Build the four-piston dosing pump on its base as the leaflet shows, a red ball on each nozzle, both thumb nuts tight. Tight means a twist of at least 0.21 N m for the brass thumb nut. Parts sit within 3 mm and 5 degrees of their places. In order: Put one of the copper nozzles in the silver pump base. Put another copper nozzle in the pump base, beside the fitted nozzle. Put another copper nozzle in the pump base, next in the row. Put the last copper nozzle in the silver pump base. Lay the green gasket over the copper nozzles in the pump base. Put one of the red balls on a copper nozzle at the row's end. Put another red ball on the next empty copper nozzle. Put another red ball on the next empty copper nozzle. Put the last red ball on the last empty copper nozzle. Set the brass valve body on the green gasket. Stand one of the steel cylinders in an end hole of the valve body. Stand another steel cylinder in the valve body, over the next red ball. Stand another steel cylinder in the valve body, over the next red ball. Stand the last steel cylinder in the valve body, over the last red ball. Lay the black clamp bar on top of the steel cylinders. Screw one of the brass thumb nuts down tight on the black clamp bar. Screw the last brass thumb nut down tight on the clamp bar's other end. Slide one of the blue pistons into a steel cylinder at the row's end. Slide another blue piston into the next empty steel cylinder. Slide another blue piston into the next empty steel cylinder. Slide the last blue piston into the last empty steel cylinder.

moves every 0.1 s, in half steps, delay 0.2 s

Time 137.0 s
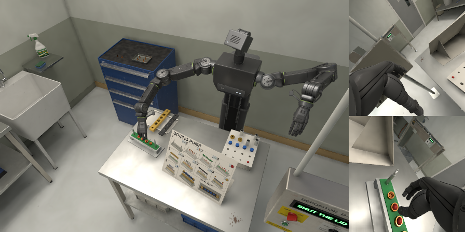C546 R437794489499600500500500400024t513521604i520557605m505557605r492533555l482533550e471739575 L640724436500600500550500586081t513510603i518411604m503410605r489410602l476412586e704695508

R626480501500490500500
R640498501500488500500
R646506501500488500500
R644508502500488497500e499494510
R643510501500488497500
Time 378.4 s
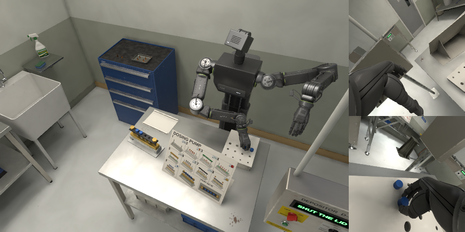C546 R600808467499600500526500403016t512524604i520553605m505553604r492534554l482533548e524759518 L640724436500600500550500586081t513510603i518411604m503410605r489410602l476412586e704695508

R497440503r500500498l500500498
R492420509e487448482
R479410513r500500498l500500498e473432482
R447422527e439418494
R412444540500502500500e410412513
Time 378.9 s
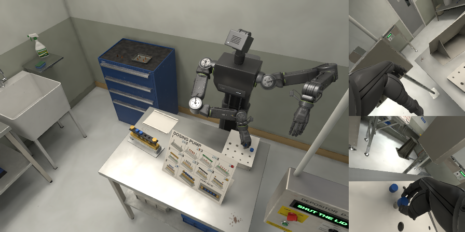C546 R600799467499600500526500403016t513524604i521553606m505553605r492534551l482533546e522755517 L640724436500600500550500586081t513510603i518411604m503410605r489410602l476412586e704695508

R385464554501504499500r500501498l500501499e386426538
R370478561503504500500e378450561
R367484564503504500500e383468576
R367486564
R368488562
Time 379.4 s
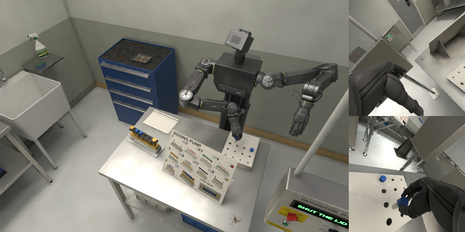C546 R583788475500600499525499403016t513524604i521553606m505553605r492534548l482534544e504740521 L640724436500600500550500586081t513510603i518411604m503410605r489410602l476412586e704695508

R368488562501504501500
R367488561r500501499l500501499e404472627
R367488558
R364488553503504500500
R362486546
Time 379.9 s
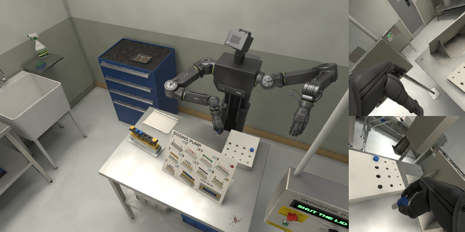C546 R556785487500600499522499403016t513524604i521553606m505553605r492535548l482534543e482736542 L640724436500600500550500586081t513510603i518411604m503410605r489410602l476412586e704695508

R359486540501504499500
R359486534500504500500
R359486526
R359486517500504500500e491476605
R359486509t504517494i497489496r499501500e496478588
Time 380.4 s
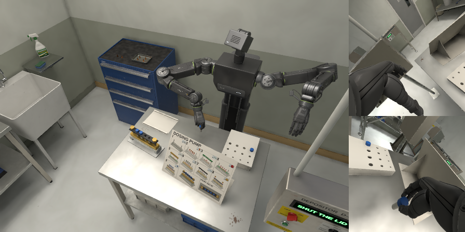C546 R528783496500600500520500402016t513524604i521553606m505553605r492535547l482535543e470731572 L640724436500600500550500586081t513510603i518411604m503410605r489410602l476412586e704695508

R359486503500504500500e500484569
R358486498e501486545
R357486491499504501500
R357486485499504501500
R360486482
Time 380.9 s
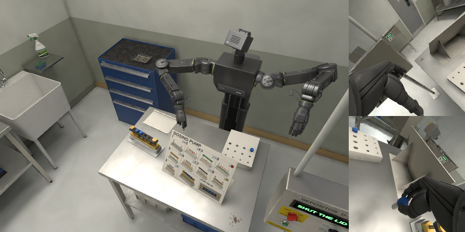C546 R499781497500600501518501402016t514524604i520553606m505552605r491536547l482535543e469727590 L640724436500600500550500586081t513510603i518411604m503410605r489410602l476412586e704695508

R359486479499504501500
R361486478t501517495
R361486478499504501500
R362488479
R368490479
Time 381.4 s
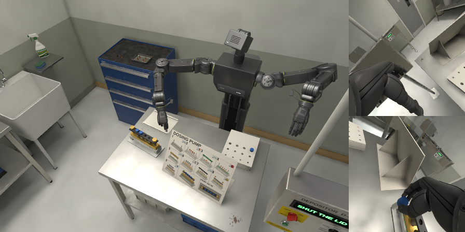C546 R472778494500600500516500401016t515524604i520553606m505552605r491536547l482535543e469726589 L640724436500600500550500586081t513510603i518411604m503410605r489410602l476412586e704695508

R379494482500502503500
R402504487500504503500
R425516492
R452524498e503506462
R472522501t500517494
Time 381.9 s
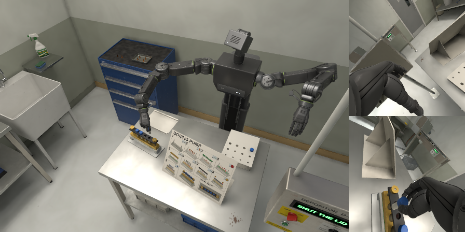C546 R442776489501600500514500401016t514524604i520553606m505552605r491536547l482535543e469728578 L640724436500600500550500586081t513510603i518411604m503410605r489410602l476412586e704695508

R486514503
hold
hold
R501500501
hold
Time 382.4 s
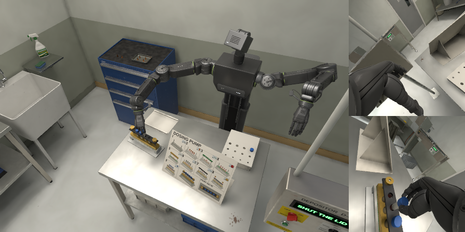C546 R435780488500600500513500401016t513524604i520553606m505552605r491536547l482535543e470729573 L640724436500600500550500586081t513510603i518411604m503410605r489410602l476412586e704695508

hold
hold
hold
R504498501
hold
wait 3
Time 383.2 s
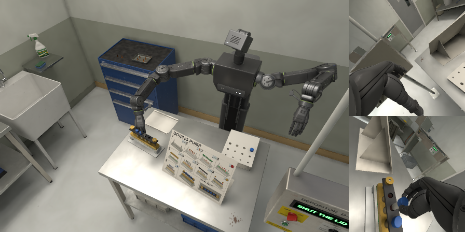C546 R436780488499600500513500401016t513524604i520553606m505552605r491536547l482535543e470729573 L640724436500600500550500586081t513510603i518411604m503410605r489410602l476412586e704695508

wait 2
R502498504499500499500
R503500506498500496500
R503502506
R502504504
R500504503
R501506501
R501508501
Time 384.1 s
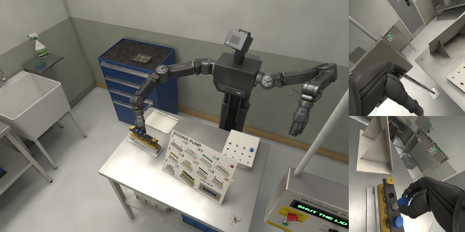C546 R436781489501600500513500401016t513524604i520553606m505552605r491536547l482535543e470730573 L640724436500600500550500586081t513510603i518411604m503410605r489410602l476412586e704695508

R501512501
R501514501
R501514501
hold
R502504504
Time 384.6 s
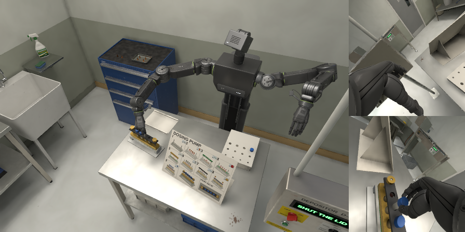C546 R436783489501600500513500401016t513524604i520553606m505552605r491536547l482535543e470731573 L640724436500600500550500586081t513510603i518411604m503410605r489410602l476412586e704695508

hold
hold
hold
R501506501
R501512501
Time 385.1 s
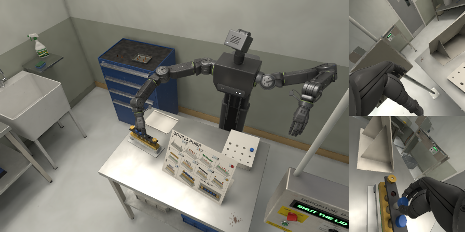C546 R436784489501600500513500401016t513524604i520553606m505552605r491536547l482535543e470731573 L640724436500600500550500586081t513510603i518411604m503410605r489410602l476412586e704695508

R501524501
R501530501
R501530501
R501526501t501513497i499491498m500495498
Rt500504499i500497499m500498499
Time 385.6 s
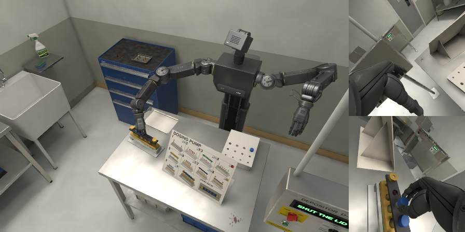C546 R436788489501600500513500401016t513524604i520553606m505552605r491536547l482535543e470733572 L640724436500600500550500586081t513510603i518411604m503410605r489410602l476412586e704695508

Rt500499500i500501500m500501500
Rt500499500
Rt500499500i499502500m500502500
Rt500498500i500503500m500503500
Rt500495500i500508500m500507500r500499501l500500501
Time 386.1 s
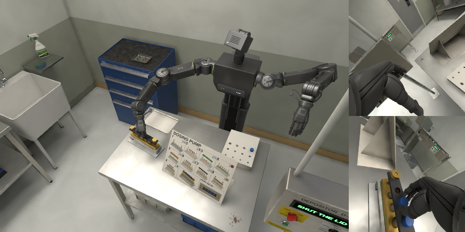C546 R436791489501600500513500401019t512522604i520554606m505554605r491536547l482535543e470734572 L640724436500600500550500586081t513510603i518411604m503410605r489410602l476412586e704695508

Rt500493500m500508500r500500503
Rt500495500r500498505l501498504
Rt500498500r500499503l500499503
Rr501498504l501498505
hold
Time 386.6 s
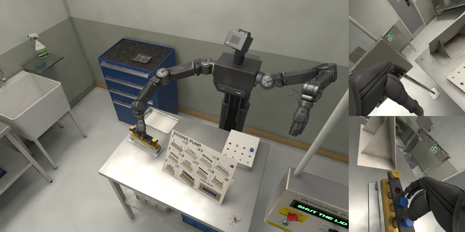C546 R436791489501600500513500401033t512516604i520562606m505562605r491535550l482535544e470734572 L640724436500600500550500586081t513510603i518411604m503410605r489410602l476412586e704695508

Rr500499503l501499503
hold
Rl500500501
Rr500501501
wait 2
R503490503
R503480503
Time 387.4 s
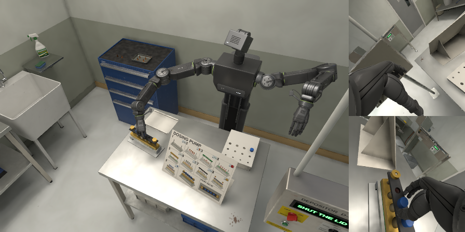C546 R436791489501600500513500401034t512516604i520563606m505563605r492534555l482533550e470734572 L640724436500600500550500586081t513510603i518411604m503410605r489410602l476412586e704695508

R509464503
R520454502
R548460502499496499500
R581472502500492500500
R612488502500490500500e495484543
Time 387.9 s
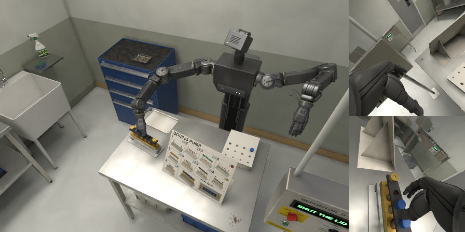C546 R437787488501600500513500401034t512516604i520563606m505563605r492534555l482533550e470732574 L640724436500600500550500586081t513510603i518411604m503410605r489410602l476412586e704695508

R632500501500490500500e497484541
R643508501500488497500e498486528
R646512501500488497500
R646512501500488497500
R643512501500488500500
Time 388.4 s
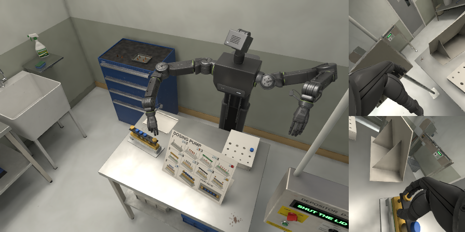C546 R458784488500600500519500402034t512516604i520563606m505563605r492534555l482533550e469729582 L640724436500600500550500586081t513510603i518411604m503410605r489410602l476412586e704695508

R643512501500488500500
R644512500500488500500
R644512497500488497500
R643512495500488497500
R643512492500486497500e506506442
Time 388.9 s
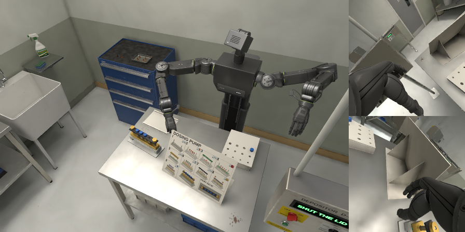C546 R484787488500600500526500403034t512516604i520563606m505563605r492534555l482533550e469729582 L640724436500600500550500586081t513510603i518411604m503410605r489410602l476412586e704695508

R641510491500486500500e510506429
R641510488500488500500e515510418
R640510484500488500500
R640510481499488499500
R640510478499488499500
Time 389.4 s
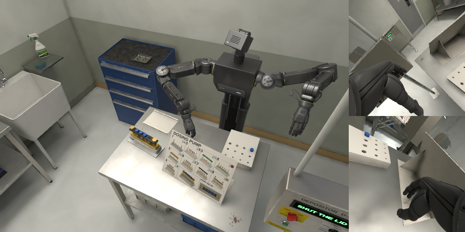C546 R517789486500600500535500407034t512516604i520563606m505563605r492534555l482533550e470730570 L640724436500600500550500586081t513510603i518411604m503410605r489410602l476412586e704695508

R638510474499488499500
R638510471499488499500e554524391
R638512469500488500500
R636510467499488501500
R636510464497488500500
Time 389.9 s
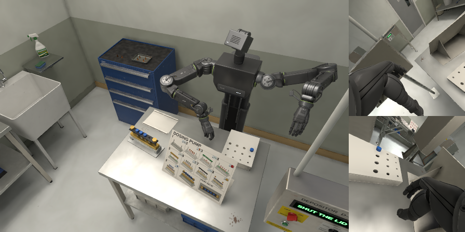C546 R545792480501600500543500410034t512516604i520563606m505563605r492534555l482533550e478736549 L640724436500600500550500586081t513510603i518411604m503410605r489410602l476412586e704695508

R635510463497490500500
R635510463499490499500e600520410
R635510463499488499500e607518417
R635510463499488499500e610512425
R632510463497488500500e613520437
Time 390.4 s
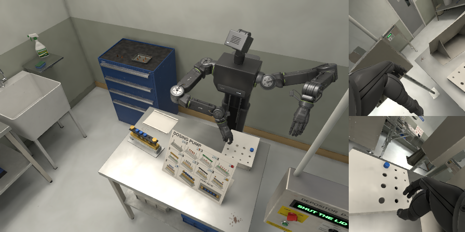C546 R571794473500600500550500413034t512516604i520563606m505563605r492534555l482533550e495741528 L640724436500600500550500586081t513510603i518411604m503410605r489410602l476412586e704695508

R626510463497490500500e614542454
R617512468497490500500e611562471
R596520475499492499500e596560484
R572528483499492499500e576556495
R545528490e552546503
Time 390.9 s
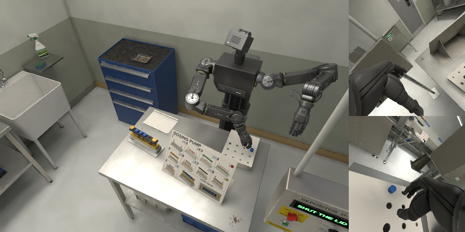C546 R598797465500600500557500418034t512516604i520563606m505563605r492534555l482533550e519747515 L640724436500600500550500586081t513510603i518411604m503410605r489410602l476412586e704695508

R525524497e536538506
R511516500e520524505
Re510514504
hold
hold
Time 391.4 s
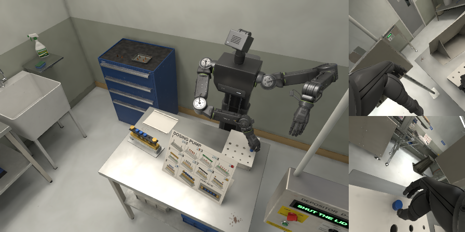C546 R611802462500600500560500420034t512516604i520563606m505563605r492534555l482533550e530755515 L640724436500600500550500586081t513510603i518411604m503410605r489410602l476412586e704695508

hold
hold
hold
R496498504
hold
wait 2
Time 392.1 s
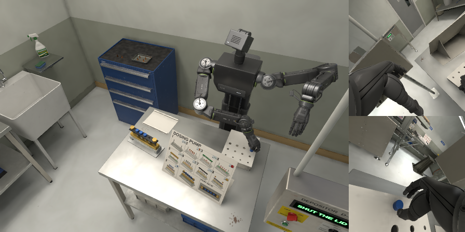C546 R611802462500600500560500420034t512516604i520563606m505563605r492534555l482533550e530756515 L640724436500600500550500586081t513510603i518411604m503410605r489410602l476412586e704695508

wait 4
R500512503500498500500
R499524504t500503500i500495499m500498500
R500528506501498501500t500508500i500493499m500492500
R500524506t500511500m500489500
R500516503t500507500i500496500m500493500
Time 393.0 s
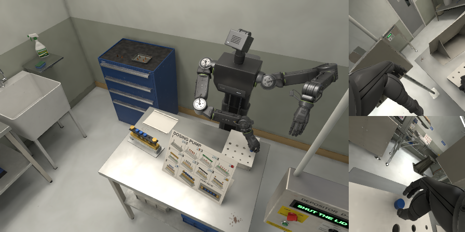C546 R611805462500600500561500420032t512517604i520560605m505562605r492534555l482533550e530757516 L640724436500600500550500586081t513510603i518411604m503410605r489410602l476412586e704695508

R500510503t500504500i500496500m500495500
R500506503t500498500m500501500
Rt501504499i500499500m500499500
Rt501511497i499497499m500496498r500500499l500501499
Rt502518494i499495498m500492497r500500497l501500498
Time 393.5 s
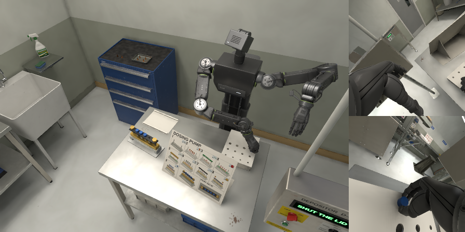C546 R611808462500600500561501421020t512522605i520555605m505554605r492534555l482533550e531759516 L640724436500600500550500586081t513510603i518411604m503410605r489410602l476412586e704695508

R499492504t501514496i499495498m500494497
R500480503m500494498l501500498
R499460501t501512497r500500498l500500498
R497440503i499494499r500500498l500500498
R490418504r500500498l500500498
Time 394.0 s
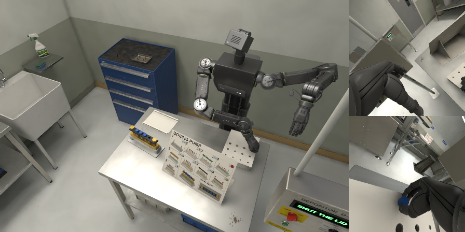C546 R611806462500600501561501421017t512525604i520555605m505554605r492534553l483533548e531758516 L640724436500600500550500586081t513510603i518411604m503410605r489410602l476412586e704695508

R478410509
R444420518500504500500t502514496i499493498m500492497r500500498l500501498e442464503
R409442529500508500500t502516495i499492498r500500498e413472519
R379462537500510500500t502517494i499491497m499491496e389482538
R364474541500512500500r500501498l500501499e381486552
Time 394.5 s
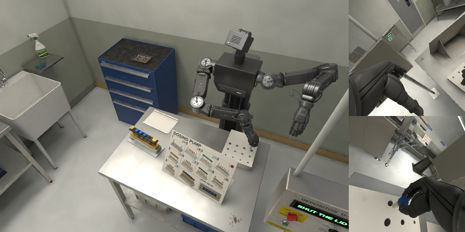C546 R608792463500600500560500420017t512525604i520555605m505554605r492534550l482533545e526752515 L640724436500600500550500586081t513510603i518411604m503410605r489410602l476412586e704695508

R360480543500512500500l500501499
R360484543501512501500
R360484543501512501500
R360484543501512501500r499501499
R361484541503512500500
